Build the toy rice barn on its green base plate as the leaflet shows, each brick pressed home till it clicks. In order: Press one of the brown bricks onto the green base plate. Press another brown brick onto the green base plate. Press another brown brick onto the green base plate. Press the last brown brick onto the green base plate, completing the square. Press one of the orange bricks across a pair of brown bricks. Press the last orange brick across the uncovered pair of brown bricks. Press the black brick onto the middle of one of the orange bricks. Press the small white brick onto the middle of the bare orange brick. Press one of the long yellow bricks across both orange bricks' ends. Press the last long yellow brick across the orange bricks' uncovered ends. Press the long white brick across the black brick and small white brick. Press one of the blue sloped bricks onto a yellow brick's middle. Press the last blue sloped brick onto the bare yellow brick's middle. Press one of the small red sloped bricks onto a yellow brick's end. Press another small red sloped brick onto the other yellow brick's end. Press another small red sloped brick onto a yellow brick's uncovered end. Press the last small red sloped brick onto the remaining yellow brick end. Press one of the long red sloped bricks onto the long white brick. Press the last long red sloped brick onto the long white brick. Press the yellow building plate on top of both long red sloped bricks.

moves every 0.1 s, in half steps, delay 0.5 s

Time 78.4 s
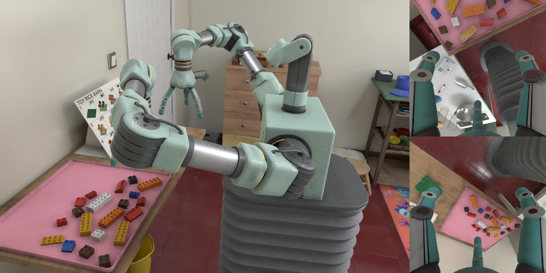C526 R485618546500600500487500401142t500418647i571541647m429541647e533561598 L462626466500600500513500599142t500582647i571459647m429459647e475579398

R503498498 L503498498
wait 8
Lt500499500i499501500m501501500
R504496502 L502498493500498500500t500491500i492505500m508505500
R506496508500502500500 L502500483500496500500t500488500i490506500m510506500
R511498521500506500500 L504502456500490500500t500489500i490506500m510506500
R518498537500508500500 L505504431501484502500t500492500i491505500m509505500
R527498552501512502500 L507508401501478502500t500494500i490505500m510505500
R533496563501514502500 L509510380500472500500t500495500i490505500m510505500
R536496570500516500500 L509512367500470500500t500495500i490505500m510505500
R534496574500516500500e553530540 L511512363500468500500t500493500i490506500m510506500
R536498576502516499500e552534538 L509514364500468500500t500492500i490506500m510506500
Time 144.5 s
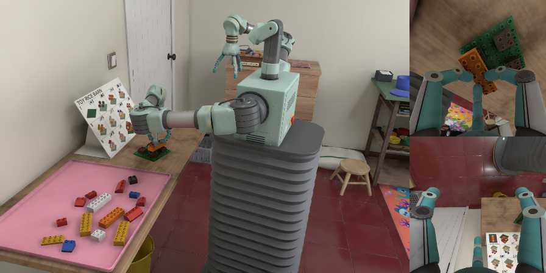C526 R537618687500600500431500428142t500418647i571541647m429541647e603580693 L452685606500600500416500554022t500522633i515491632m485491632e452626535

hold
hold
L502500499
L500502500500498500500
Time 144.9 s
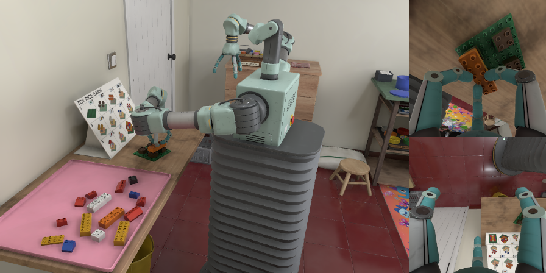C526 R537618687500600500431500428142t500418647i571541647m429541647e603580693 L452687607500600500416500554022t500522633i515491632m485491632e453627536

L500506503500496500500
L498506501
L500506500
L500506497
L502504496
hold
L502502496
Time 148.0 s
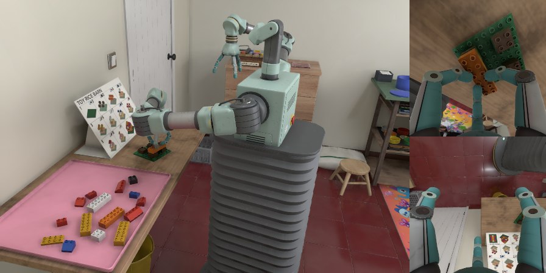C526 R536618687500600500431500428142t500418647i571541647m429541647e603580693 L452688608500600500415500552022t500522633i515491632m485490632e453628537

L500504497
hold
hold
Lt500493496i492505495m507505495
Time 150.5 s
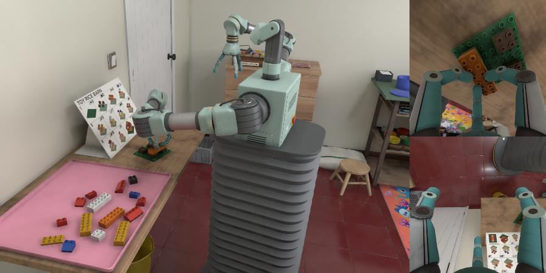C526 R537618686500600500431500428142t500418647i571541647m429541647e603580693 L452690607499600501415498552023t500522631i516490631m485490631e453630536

L502496496t500501500i501500500m499500500
L502494496t500502500i501499500m499499500
L502492496t500501500i500500499m500500499
L502486496t500502500i501499500m499499500
L502480493i504498501m496498501
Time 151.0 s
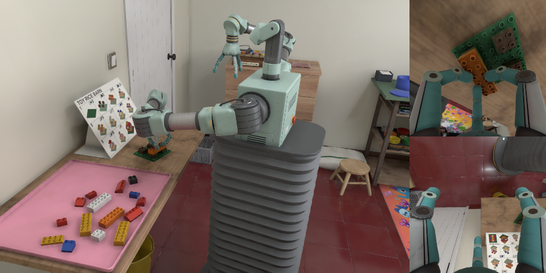C526 R537618687500600500431500428142t500418647i571541647m429541647e603580693 L452690607499600501415499552023t500522631i516490631m485490631e453629536

L499472483t500501501i505498502m495498502
L496470465t500501501m495498502
L490472432i503499501
L485480395
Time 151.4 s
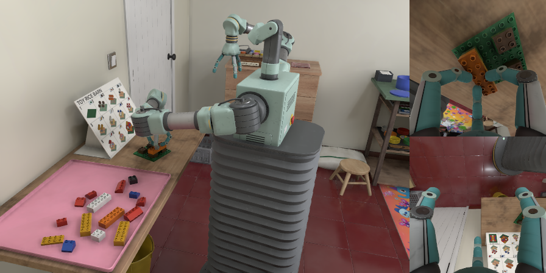C526 R536618687500600500431500428142t500418647i571541647m429541647e603580693 L452690607500600500415500552024t500523631i516490631m484490630e453629536

L480488362500498500500
L475494340m499500500e491502350
L475496330500496500500
L476498327
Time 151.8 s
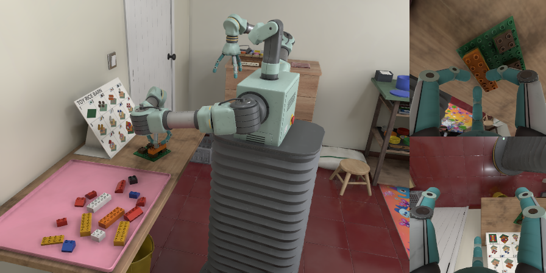C526 R537618687500600500431500428142t500418647i571541647m429541647e603580693 L452686605500600500415500552031t500525632i520488632m481488632e452626534

L475498330499496498500
L475498330
L475498330
L474498328500498500500
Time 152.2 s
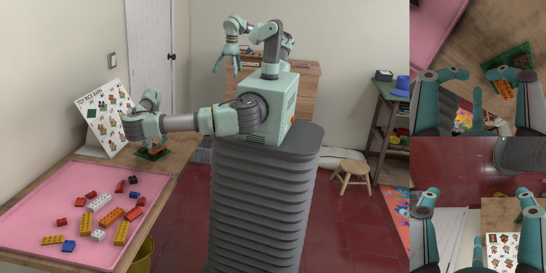C526 R537618687500600500431500428142t500418647i571541647m429541647e603580693 L448684585499600500414499552033t500525632i521488633m479487632e448625514

L474498328
L474498328500496500500
L474498328
L475500330
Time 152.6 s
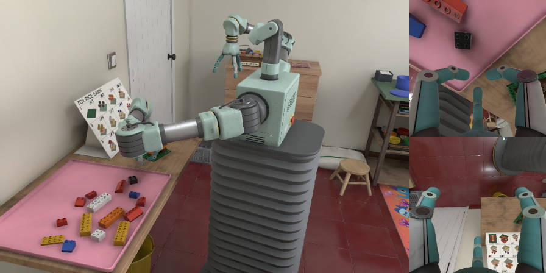C526 R537618687500600500431500428142t500418647i571541647m429541647e603581693 L443684556500600500413499550034t500525632i522488633m478488632e451624486

L474498335497498500500
L477498346
L482502368500498500500
L485510395500498500500
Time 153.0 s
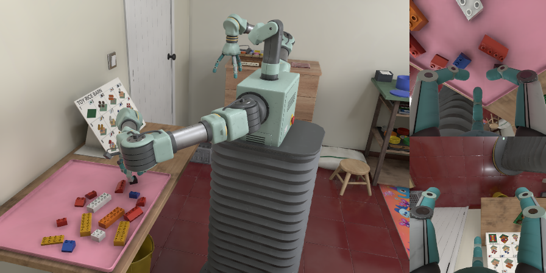C526 R537618686500600500431500428142t500418647i571541647m429541647e603581693 L438683527500600501413499549034t500525632i522488633m478488632e462621461

L490516432
L496518462
L501514484
hold
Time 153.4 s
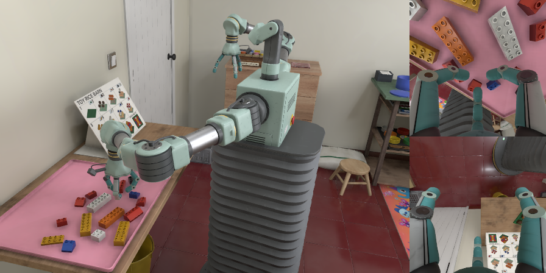C526 R537618686500600500431500428142t500418647i571541647m429541647e603580693 L433684499500600500412500548034t500525632i522488633m478488632e476617444

L502502499
hold
hold
hold
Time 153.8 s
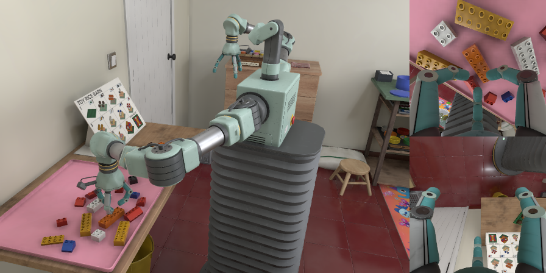C526 R537618686500600500431500428142t500418647i571541647m429541647e603580693 L430686485500600500412500547034t500525632i522488633m478488632e482616438

hold
hold
hold
hold
L502504503
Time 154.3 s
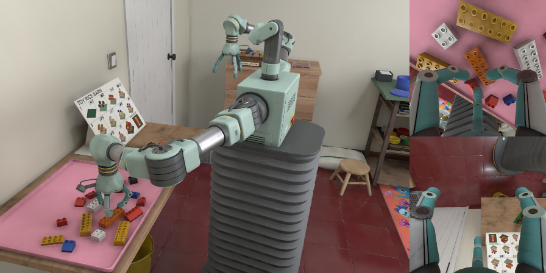C526 R537618686500600500431500428142t500418647i571541647m429541647e603580693 L430687484500600500412500547034t500525632i522488633m478488632e482616438

L502516503
L502528506
L502534503
L502530503
L503522500
L502512499t500495500i496502500m504502500
L502504499
Lt500495500i496502500m504502500
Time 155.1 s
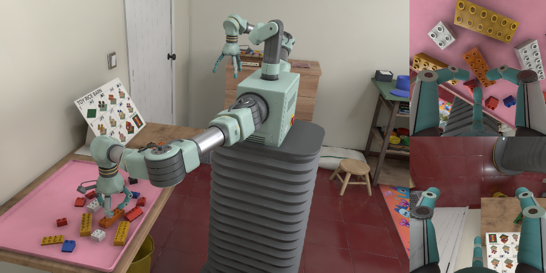C526 R537618686500600500431500428142t500418647i571541647m429541647e603580693 L430690485500600500412500547034t500525632i522488633m478488632e482617439

Lt500501499i496503500m504503500
Lt500501499i496503500
Li496503500m503503500
Li500499500m503503500
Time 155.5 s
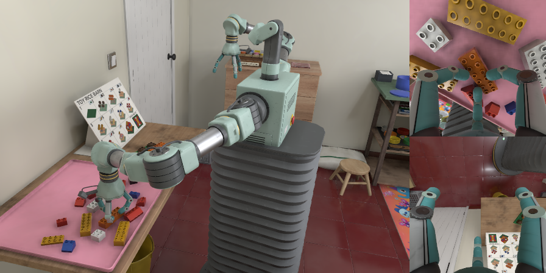C526 R537618686500600500431500428142t500418647i571541647m429541647e603580693 L430695485500600500412500547033t500525632i521488633m479488632e481619439

Li501499500m504503500
Lt500499500i499500500m500501500
Lt500496499i496502498m502502498
Lt500495498i494503497m503503497
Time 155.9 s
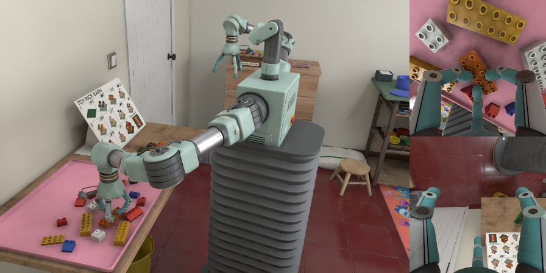C526 R537618686500600500431500428142t500418647i571541647m429541647e603580693 L430695485500600500412500547025t500524633i516491633m484490632e481619439

hold
Lt500495498i494504497m504503497
Li493504496m505504496
Lt500494497i493505495m506504496
hold
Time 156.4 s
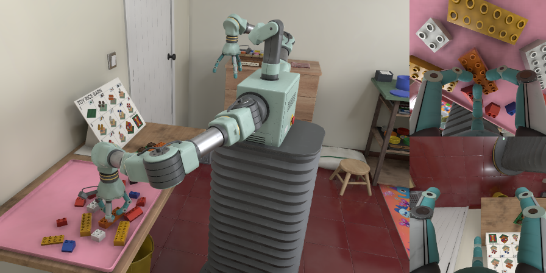C526 R537618686500600500431500428142t500418647i571541647m429541647e603580693 L430695485500600500412500547023t500524633i516490633m486491632e481619439

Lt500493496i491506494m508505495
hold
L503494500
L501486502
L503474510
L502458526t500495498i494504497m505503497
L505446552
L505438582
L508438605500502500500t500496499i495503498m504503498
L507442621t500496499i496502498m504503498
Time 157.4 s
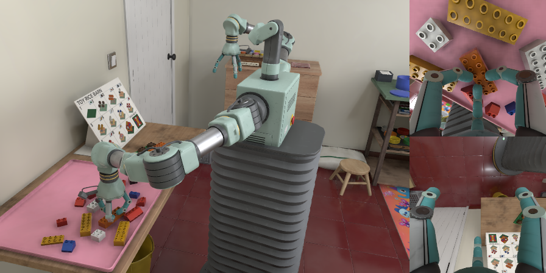C526 R537618686500600500431500428142t500418647i571541647m429541647e603580693 L430694485500600500412500547022t500523633i515491632m486491632e481618439

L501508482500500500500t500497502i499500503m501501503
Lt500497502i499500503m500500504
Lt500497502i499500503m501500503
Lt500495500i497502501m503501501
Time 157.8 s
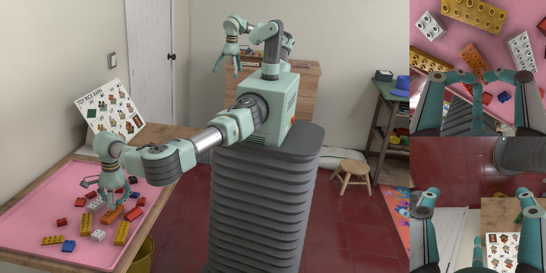C526 R537618686500600500431500428142t500418647i571541647m429541647e603580693 L431687492500600500412500547012t500519631i510494630m490494630e478617442

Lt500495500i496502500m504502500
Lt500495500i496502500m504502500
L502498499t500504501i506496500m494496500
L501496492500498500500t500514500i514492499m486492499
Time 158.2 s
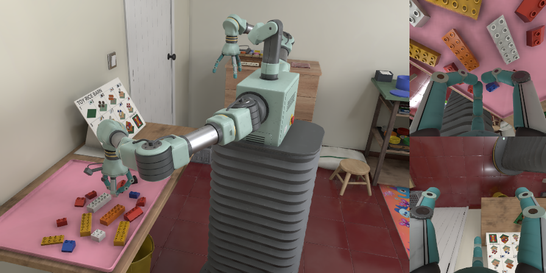C526 R536618687500600500431500428142t500418647i571541647m429541647e603581694 L431684498500600499412501547006t500515632i508495632m492496631e476618444

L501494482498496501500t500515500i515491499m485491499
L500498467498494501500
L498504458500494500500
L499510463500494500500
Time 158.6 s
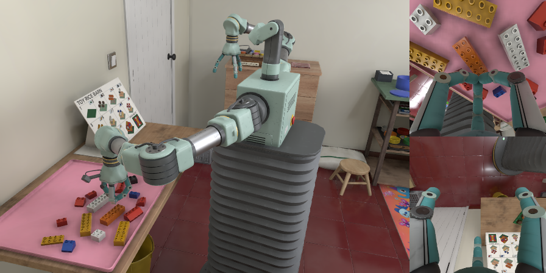C526 R537618686500600500431500428142t500418647i571541647m429541647e603580693 L431685495500600500412500547001t500510633i507497634m493497634e477618443

L498514474
L500512487
hold
hold
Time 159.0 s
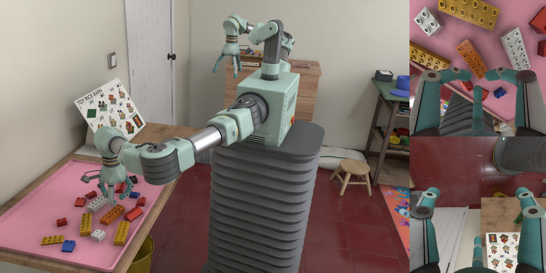C526 R537618686500600500431500428142t500418647i571541647m429541647e603580693 L430685493500600500411500545030t500524633i520489633m480489633e478617441

hold
L503498500
hold
hold
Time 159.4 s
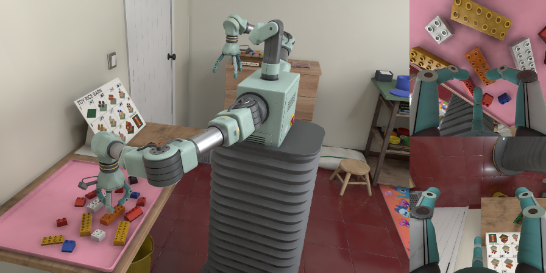C526 R537618686500600500431500428142t500418647i571541647m429541647e603580693 L430687487500600500410500543034t500525633i522488633m478487633e481617440

L502508506
L502518509
L503528510
L502530506
L502526503
L502520499
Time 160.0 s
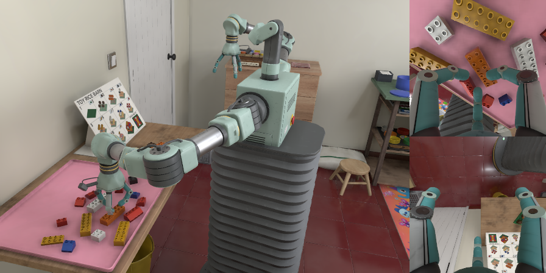C526 R537618686500600500431500428142t500418647i571541647m429541647e603580693 L430688487500600500410500543034t500525633i522488633m478487633e481617440

hold
hold
hold
L503500500t500494500i495502500m504502500
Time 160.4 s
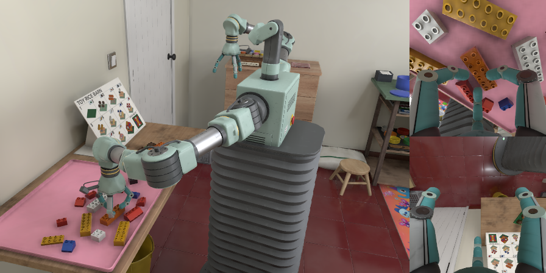C526 R537618686500600500431500428142t500418647i571541647m429541647e603580693 L430693489500600500410500543034t500525633i522488633m478487633e480619441

hold
Lt500499500m504502500
L504500499502500499500i496503500m504503500
Li496503500m504503500
Li496503500m504503500
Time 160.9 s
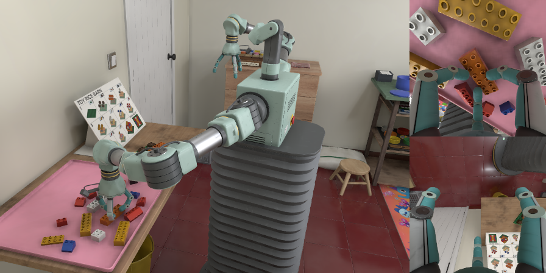C526 R537618686500600500431500428142t500418647i571541647m429541647e603580693 L430695489500600500410500543034t500525633i522488633m478488633e479620441

Li498501500m504503500
Li501500500m504503500
Lt500498499i498501499m501501499
Lt500495498i495503497m504502497
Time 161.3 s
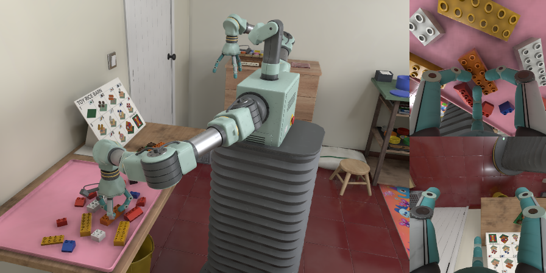C526 R537618686500600500431500428142t500418647i571541647m429541647e603580693 L430695489500600500410500543027t500523633i517490633m482489632e479620441

Lt500494497i493504496m505503496
Lt500494497m506504496
Lt500494497i493505495m507504495
Lt500493497i492505495m508505495
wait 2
L503496500
